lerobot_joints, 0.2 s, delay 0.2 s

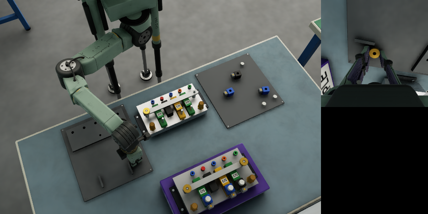R joints 71 100 -81 91 -80 99 -80, 718 -225 21, 0 0 -100, -98 -20 0, 26. Torso joints 573. Base. Camera 1079 -246 1149, -41 17 -90, 41 91 -2
{"j1.pos": 70.9, "j2.pos": 100.2, "j3.pos": -80.9, "j4.pos": 90.6, "j5.pos": -79.6, "j6.pos": 98.7, "j7.pos": -80.0, "grip.pos": 21, "t1.pos": 572.9, "forward.pos": 0.0, "left.pos": 0.0, "turn_left.pos": 0.0}

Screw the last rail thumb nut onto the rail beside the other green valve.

{"j1.pos": 70.6, "j2.pos": 101.8, "j3.pos": -79.4, "j4.pos": 89.4, "j5.pos": -78.1, "j6.pos": 100.3, "j7.pos": -80.3, "grip.pos": 0, "t1.pos": 573.0, "forward.pos": -0.1, "left.pos": 0.0, "turn_left.pos": 0.0}
